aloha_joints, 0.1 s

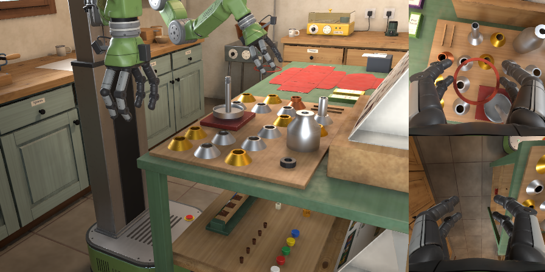R joints 43 13 71 23 127 138 -6, 453 -549 230, 0 0 -100, 0 100 0, 62, tips 18 -39 147, 18 39 147, -18 39 147, -18 -39 147. L joints -21 -23 54 91 129 111 -102, 526 95 200, 54 7 -84, 13 -99 0, 91, tips 18 53 147, 18 -54 146, -18 -55 146, -18 54 146. Torso joints 780. Base. Camera 974 -1160 481, -46 80 -38, 87 49 -3
[-0.361, -0.400, 0.934, 1.581, 2.255, 1.946, -1.788, 0.72, 0.018, 0.053, 0.147, 0.018, -0.054, 0.146, -0.018, -0.055, 0.146, -0.018, 0.054, 0.146, 0.756, 0.233, 1.245, 0.407, 2.222, 2.414, -0.106, 0.49, 0.018, -0.039, 0.147, 0.018, 0.039, 0.147, -0.018, 0.039, 0.147, -0.018, -0.039, 0.147, 0.780, 0.000, 0.000, 0.000]

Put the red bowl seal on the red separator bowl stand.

[-0.514, -0.521, 0.966, 1.697, 2.235, 1.973, -1.806, 0.72, 0.018, 0.054, 0.146, 0.018, -0.054, 0.146, -0.018, -0.051, 0.147, -0.018, 0.051, 0.146, 0.755, 0.234, 1.243, 0.408, 2.222, 2.413, -0.104, 0.50, 0.018, -0.039, 0.147, 0.018, 0.039, 0.147, -0.018, 0.039, 0.147, -0.018, -0.039, 0.147, 0.780, 0.000, 0.000, 0.000]
